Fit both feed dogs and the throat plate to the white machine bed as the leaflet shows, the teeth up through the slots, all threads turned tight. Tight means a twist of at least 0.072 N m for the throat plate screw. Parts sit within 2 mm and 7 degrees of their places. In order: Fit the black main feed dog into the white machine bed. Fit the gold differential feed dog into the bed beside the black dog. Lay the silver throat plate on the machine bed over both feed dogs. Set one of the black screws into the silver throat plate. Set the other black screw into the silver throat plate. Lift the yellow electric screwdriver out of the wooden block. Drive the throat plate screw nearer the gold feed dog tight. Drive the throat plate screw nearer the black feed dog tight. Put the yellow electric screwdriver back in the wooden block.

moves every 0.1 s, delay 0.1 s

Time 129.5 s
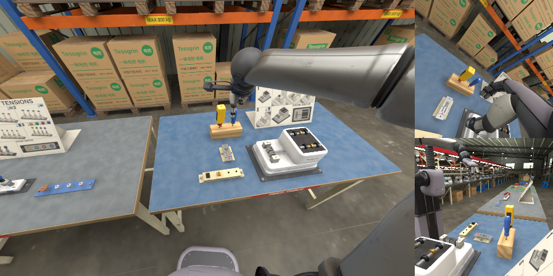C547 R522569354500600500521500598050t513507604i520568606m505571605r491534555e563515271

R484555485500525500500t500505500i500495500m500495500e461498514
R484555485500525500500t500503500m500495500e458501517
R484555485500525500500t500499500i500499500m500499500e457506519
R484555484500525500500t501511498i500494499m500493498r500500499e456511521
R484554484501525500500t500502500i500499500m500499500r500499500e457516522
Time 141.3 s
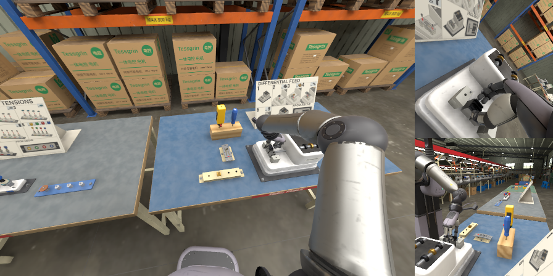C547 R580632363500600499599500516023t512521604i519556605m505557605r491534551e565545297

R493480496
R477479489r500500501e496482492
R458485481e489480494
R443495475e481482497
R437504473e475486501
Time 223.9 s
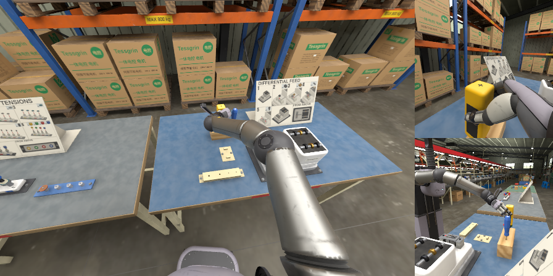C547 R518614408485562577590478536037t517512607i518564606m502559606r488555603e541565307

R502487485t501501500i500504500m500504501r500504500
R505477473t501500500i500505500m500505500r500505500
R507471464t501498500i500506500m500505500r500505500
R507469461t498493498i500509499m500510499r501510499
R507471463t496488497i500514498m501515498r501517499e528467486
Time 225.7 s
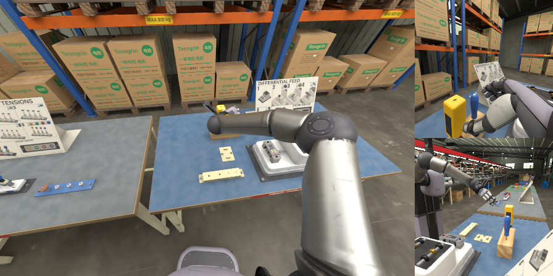C547 R522599389485562577590478536065t513501605i518578605m503578605r489578602e556546300

done
